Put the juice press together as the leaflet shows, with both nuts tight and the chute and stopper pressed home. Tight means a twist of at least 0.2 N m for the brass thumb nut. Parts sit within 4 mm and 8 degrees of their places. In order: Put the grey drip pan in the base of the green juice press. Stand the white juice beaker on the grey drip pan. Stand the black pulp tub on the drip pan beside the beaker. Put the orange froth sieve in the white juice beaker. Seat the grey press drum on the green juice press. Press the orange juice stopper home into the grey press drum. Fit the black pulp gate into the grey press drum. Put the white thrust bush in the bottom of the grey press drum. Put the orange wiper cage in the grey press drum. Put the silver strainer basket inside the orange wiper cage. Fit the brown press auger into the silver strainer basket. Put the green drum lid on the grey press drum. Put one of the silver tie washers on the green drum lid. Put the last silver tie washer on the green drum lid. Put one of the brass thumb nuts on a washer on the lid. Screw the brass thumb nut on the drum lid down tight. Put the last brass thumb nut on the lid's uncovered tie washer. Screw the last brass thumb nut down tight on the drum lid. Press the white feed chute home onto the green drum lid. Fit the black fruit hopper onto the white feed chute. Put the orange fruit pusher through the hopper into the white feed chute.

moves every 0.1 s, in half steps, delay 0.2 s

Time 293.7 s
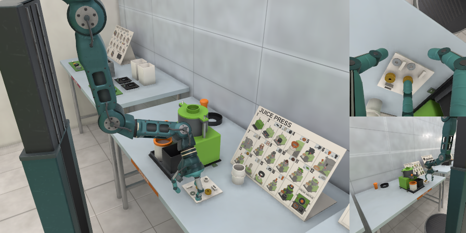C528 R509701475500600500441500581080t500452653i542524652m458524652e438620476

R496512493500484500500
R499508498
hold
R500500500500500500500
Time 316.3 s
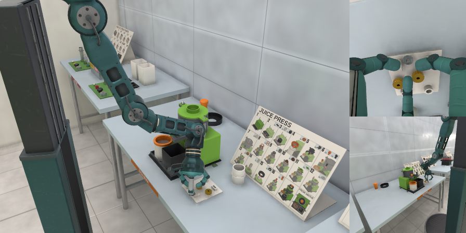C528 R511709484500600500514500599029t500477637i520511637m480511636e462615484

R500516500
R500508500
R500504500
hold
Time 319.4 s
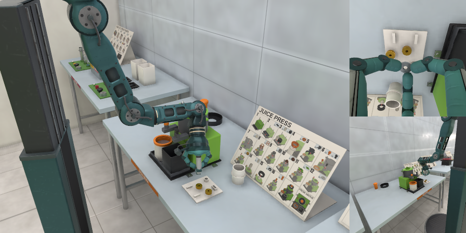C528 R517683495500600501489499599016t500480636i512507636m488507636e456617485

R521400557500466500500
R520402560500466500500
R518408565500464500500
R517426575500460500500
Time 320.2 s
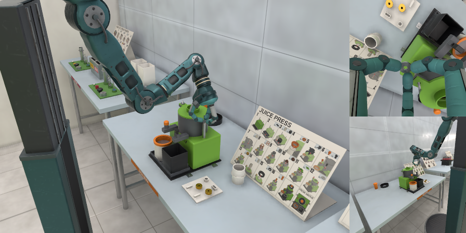C528 R525647524500600500437499578016t500480636i512507636m488507636e465610500

R501510538502482499500t500503498i496499497m503499498
R500506516502492499500i496499497m504499498
Ri496499497m504499498
Ri496499498m504499498
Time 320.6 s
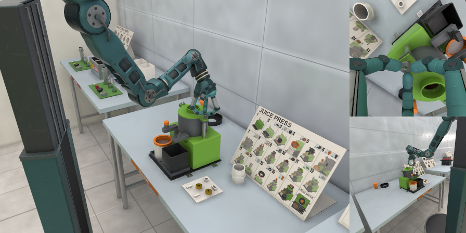C528 R526649537500600500422500562016t500480636i512507636m488507636e465609504

Ri496499498m504499498
Ri496499498m504499498
R497502502i496499497m504499497
R495504503t500502499i497500498m503500498
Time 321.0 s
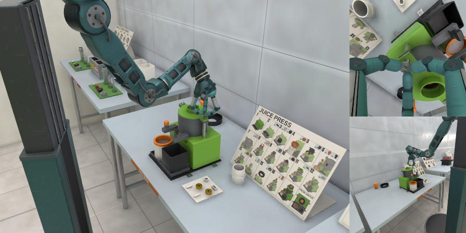C528 R526649537500600501422500562016t500480636i512507636m488507636e465609504

R494506501i497500498m503500498
R497506499i497500499m503500499
R500508500i497500499m503500499
R500510500i497500499m503500499
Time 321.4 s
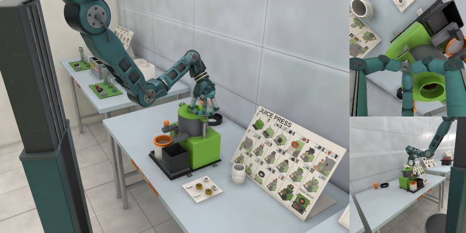C528 R525650537500600500422500562016t500480636i512507636m488507636e465609504

R500510500i497500498m503500499
R500508500i497500498m503500499
Ri497500498m503500498
Ri497500498m503500498
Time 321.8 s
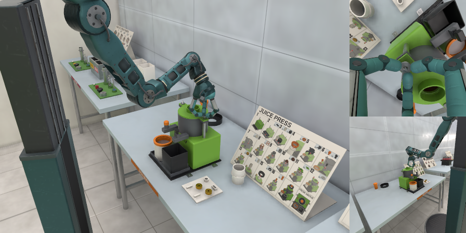C528 R525652537500600501422500562016t500480636i512507636m488507636e464609503

Ri497500498m503500498
Ri497500499m503500499
Ri497500499m503500499
R500506500i497500499m503500499
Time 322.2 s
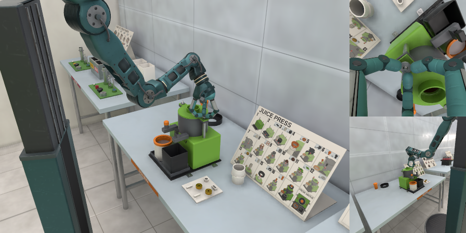C528 R525652537500600501422500562016t500480636i512507636m488507636e464609503

R500510500i497500498m503500498
R500512500i497500498m503500498
R500510500i497500498m503500498
Ri497500499m503500499
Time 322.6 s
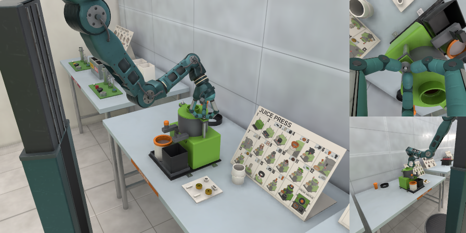C528 R525654537500600500422500562016t500480636i512507636m488507636e464609503

Ri497500499m503500499
Ri497500499m503500499
Ri497500498m503500498
Rt500501499i497500499m502500499
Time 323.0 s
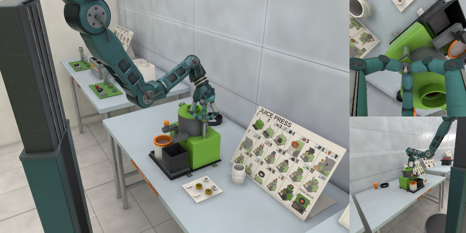C528 R525655537500600501422500562016t500480636i512507636m488507636e464610503

Ri499500500m501500500
Rt500499500i501500500m499500500
Rt500498500i501501500m499501500
Rt500497500i502501500m498501500
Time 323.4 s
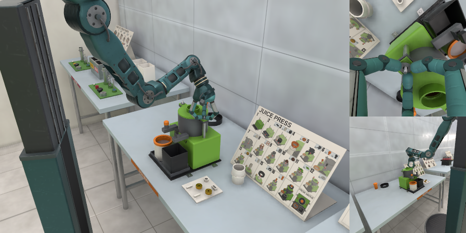C528 R525655537500600501422500562016t500480636i512507636m488507636e464610503

Rt500496500i506504500m493504500
Rt500499500
Rt500501500
hold
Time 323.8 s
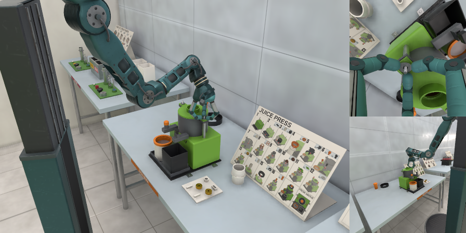C528 R525655537500600501422500562024t500476636i516509636m484509636e464610503

hold
R500494500
R500488500
R500478500
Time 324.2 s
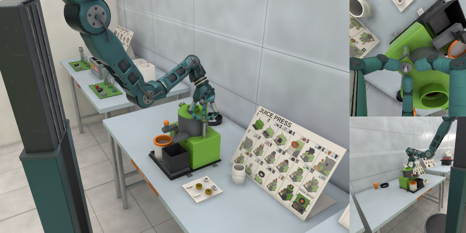C528 R525654537500600501422500562028t500478636i519511636m481511636e464610503

R500472500
R500474500
R500482500498500501500
hold
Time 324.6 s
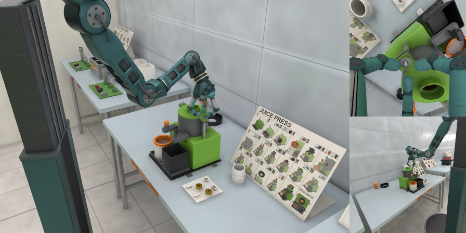C528 R525649537500600501422500562028t500478636i519511636m481511636e465609504

R500498500
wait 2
Rt500498503i503501503m498501503
Rt500486512i514508512m487508512
Rt500466517i533519518m467519518
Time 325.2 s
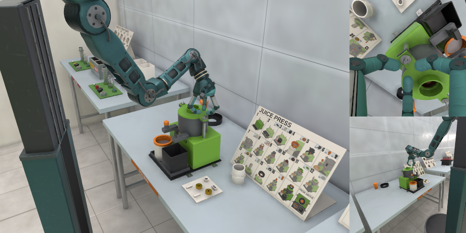C528 R525648537500600500422500562029t500477637i519511637m480511637e465609504

Rt500449513i546527513m454527513
Rt500457505i541524504m459524504
Rt500471499
Rt500486498i511506498
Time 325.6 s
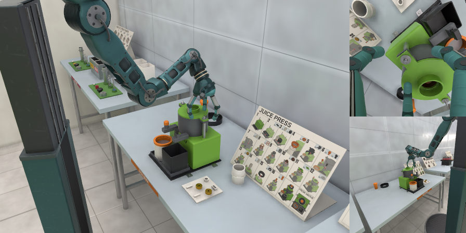C528 R525648537500600500422500562127t500429654i562536655m438536655e465609504

Rt500494499
hold
hold
R509492488500494500500t500510500i495497500m505497500
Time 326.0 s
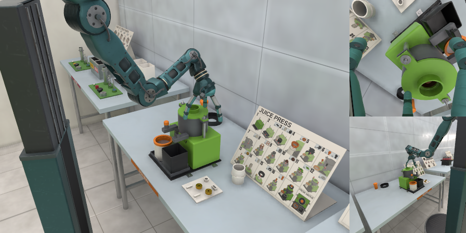C528 R525648537500600500422500562148t500416652i573542652m427542652e465609504

R519484473500488500500t500513500i490494500m510494500
R531474446500478500500i490494500m510494500
R536470420500470500500t500507500i490495500m510494500
R524476399500466500500t500505500i490494500m510494500
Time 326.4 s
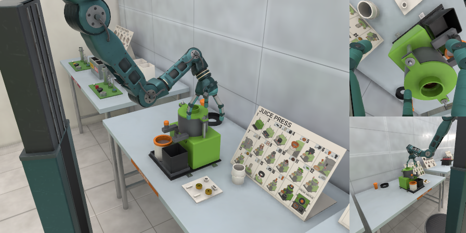C528 R529645531499600500416500555130t500428653i564537653m436537653e466609501

R503490391499464498500t500505500i490494500m510494500
R480518399499468498500t500505500i490494500m510494500
R467548413500474500500t500506500i490494500m510494500
R466578434500480500500t500507500i490494500m510494500
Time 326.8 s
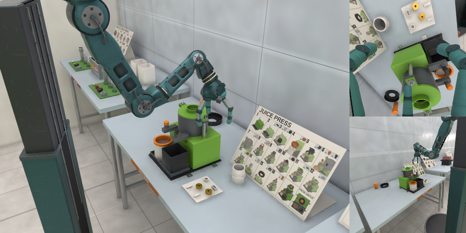C528 R530643509500600500405500532109t500434653i553531653m448530653e460615488

R467600454499486498500t500508500i490494500m510494500
R471614466499488498500t500509500i490494500m510494500
R474618471500490500500t500509500i490494500m510494500
R477620476500494500500t500509500i489494500m510494500
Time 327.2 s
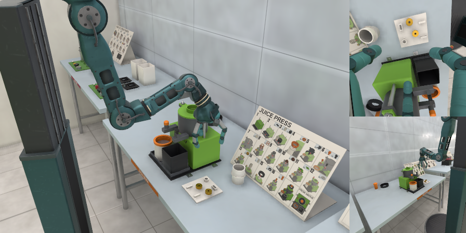C528 R523663497500600500402500519085t500443653i541524653m459523653e445619479

R483620482499496498500t500509500i489494500m511494500
R487616489499496498500t500512500i489494500m511494500
R491608491t500512500i495497500m505497500
R495582496502498499500t500512500i495497500m505497500
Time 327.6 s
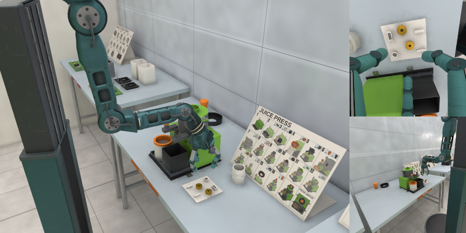C528 R519689493500600499401500515058t500455653i529517653m472516653e440620477

R496552497t500513500
R499524498t500503499i495497499m505497499
R500508500499500498500t500505498i491495497m508495497
Rt500501500i499499500m501500500
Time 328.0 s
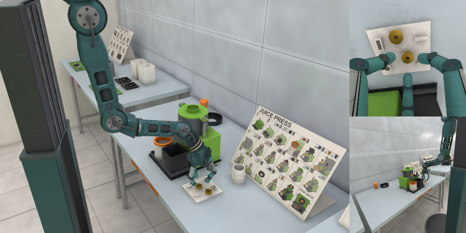C528 R518702492500600500401500514041t500469653i524514653m476514653e442620477

Rt500506499i497498499m502499499
Rt500506499i497498499m503498499
R500506500t500502501i503502501m497502501
R500514500t500499501
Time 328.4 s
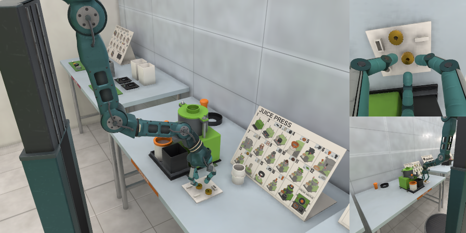C528 R518702492500600499401500514031t500473651i519511651m480511651e442620477

R500524500
R500530500
R500526500501500502500
R500516500
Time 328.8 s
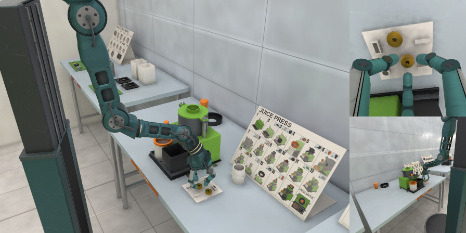C528 R518707492500600499401500514038t500473652i523513653m477513652e444620478

R500508500
hold
hold
hold
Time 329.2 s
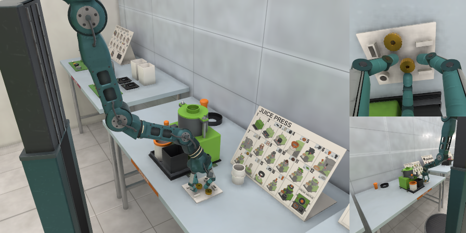C528 R518710492499600500401499514038t500473652i523513653m477513652e446619478

Rt500505500i495497500m505497500
Rt500511500m509495500
Rt500507500m505497500
Rt500505500i495497500m505497500
Rt500502499i497498499m503498499
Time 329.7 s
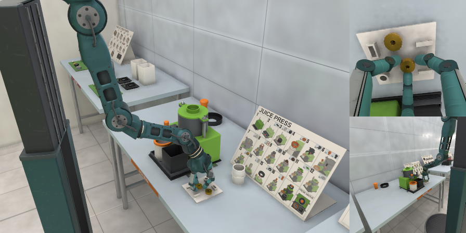C528 R518710492499600500401499514025t500480653i519511653m482510653e446619478

Rt500506497i492496496m508495496
Rt500510495i488493493m513493493
Rt500511495i487492493m514492492
Ri487492493m515491492
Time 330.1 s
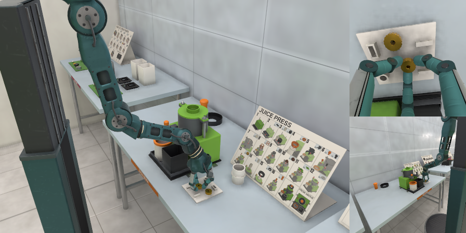C528 R518710492499600500401499514022t500482652i517510652m484509652e446619478

Rt500511495i486492493
Rm515491492
Ri486492492
Rt500512495i485491492m516491491
R500496500
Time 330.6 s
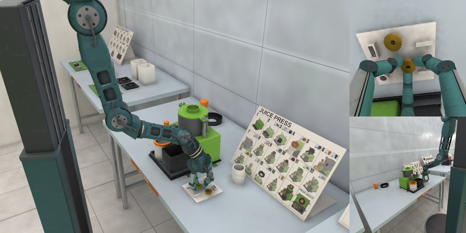C528 R518710492499600500401499514021t500482652i517510652m484509652e446619478

R500490500t500512494
R499472503t500513494i484491491m517490490
R499446507500498500500
R500422516500494500500i483490491m518489490
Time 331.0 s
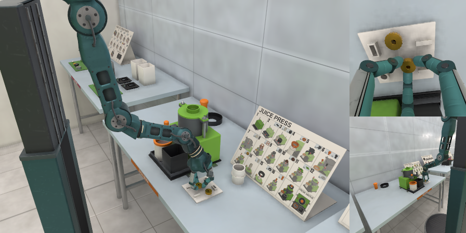C528 R518707493500600500401500514020t500482652i517510652m484509652e444620478

R499402526500490500500t500514493i482490490m519489489
R497392536500488500500
R497388543500486500500
R496390550501484502500
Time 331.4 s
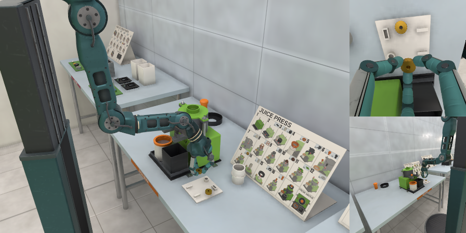C528 R518686498501600500400501508020t500482652i517510652m484509652e439620476

R496392558501482502500
R494394563499480503500
R493394566499480503500
R493402573501478502500
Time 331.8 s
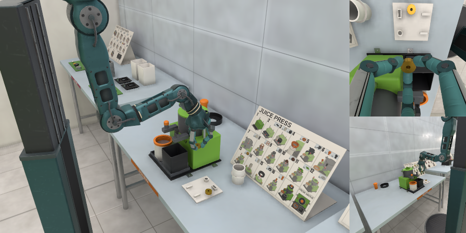C528 R516663510500600500400500494020t500483652i517510652m484509652e442620479

R491414583501476502500
R488430594500472500500
R484446606500470500500
R481464614501470502500
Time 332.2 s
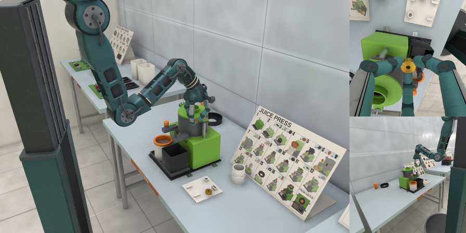C528 R514644527501600500403501476020t500483652i517510652m484509652e451618488

R479480617501470502500
R475492619501472502500
R470498618500472500500
R468506610502474499500
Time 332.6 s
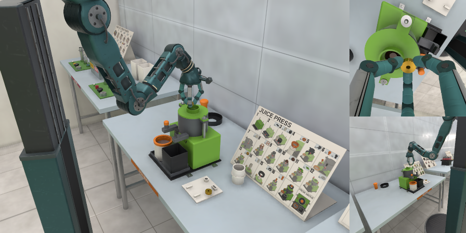C528 R509639553500600499411500455020t500483652i517510652m484509652e456613501

R470518595503478501500
R475524567503486501500
R486524536502492499500
R494518515
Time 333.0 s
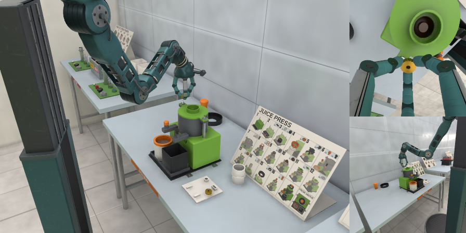C528 R503642573500600499419499441020t500483652i517510652m484509652e457609511

hold
hold
hold
hold
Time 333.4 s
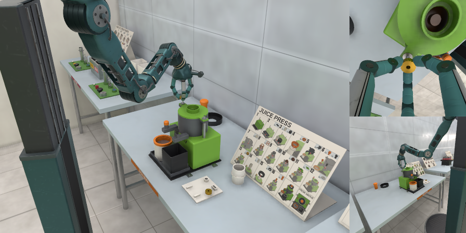C528 R502644575500600499420500440020t500483652i517510652m484509652e456609511

R503502501502500503500
R503504501505500504500
R503504501
R500506500
R499510498
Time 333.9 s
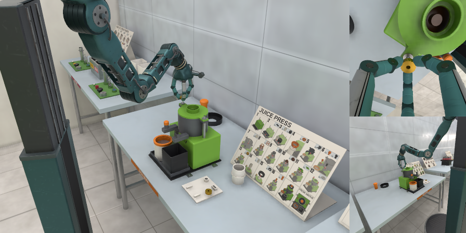C528 R503645575499600502420500440020t500483652i517510652m484509652e456609511

R499512498m518488489
R500512500m518488489
R500510500m518488489
R500508500m518488489
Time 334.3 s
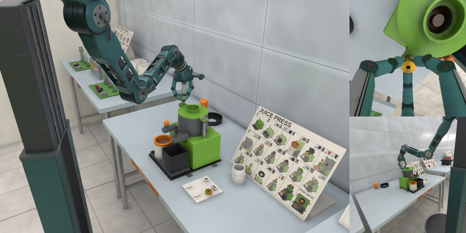C528 R503647575498600502420500440020t500483652i517510652m484509652e456609510

R500506500m518488489
Rm519488489
R500502500t500514493m519488489
Rm518488489
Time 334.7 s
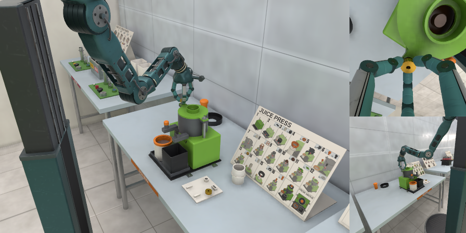C528 R503649575499600502420500440020t500483652i517510652m484509652e456609510

Rm518488489
R500502500498502501500m518488489
R500502500498512501500m518488489
R500502500500524500500m518488489
R500502500499538498500m519488489
R500502500499550498500m518488489
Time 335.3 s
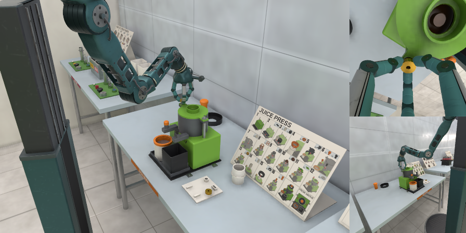C528 R503649575498600501416499445020t500483652i517510652m484509652e456609511

R502502499500556500500m518488489
R502502499498554501500m518488489
R500502500497544499500m519487489
R500502500499532498500m519487489
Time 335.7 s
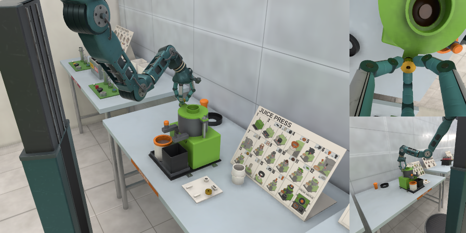C528 R503649575499600502402500479020t500483651i517510652m484509652e456607515

R502502499500518500500m518488489
Rm518488489
Rm518487489
Rm518487488
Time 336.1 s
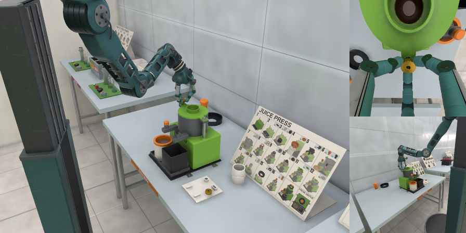C528 R503649575500600501400500499020t500483651i517510652m484509652e456606517

Rt500511495i486492493m514490492
Rt500504499i495497498m505497498
Rt500499500i501500500m499500500
Rt500499500
Rt500498500i501501500m499501500
Rt500498500i502501500m499501500
Rt500494500i505503500m495503500
Rt500490500i509505500m490506500
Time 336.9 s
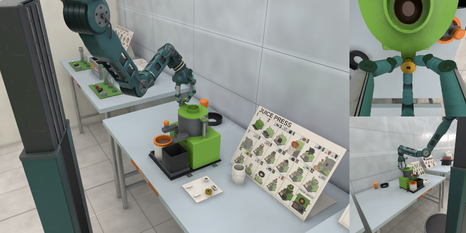C528 R503649575500600501400500499025t500480652i519511652m482511652e456606517

Rt500491500m491505500
Rt500494500i505503500m495503500
hold
hold
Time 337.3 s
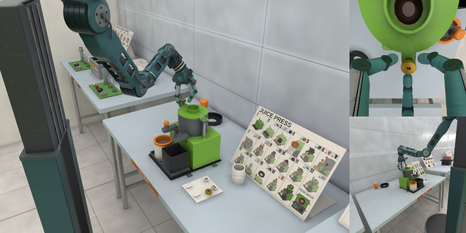C528 R503649575500600501400500499045t500470652i527516652m473516652e456606517

R503500501t500499500
R525500500
R547502501
R537502516
R509500529
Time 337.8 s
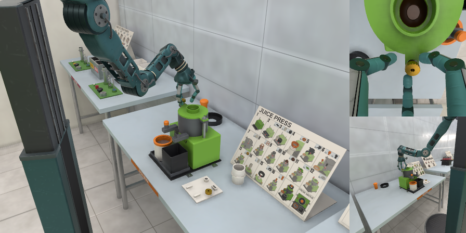C528 R508649575500600501400500498046t500469652i527516652m473516652e459604518

R480498522
R465498511
R459500521i498499500
R462500531i494497499
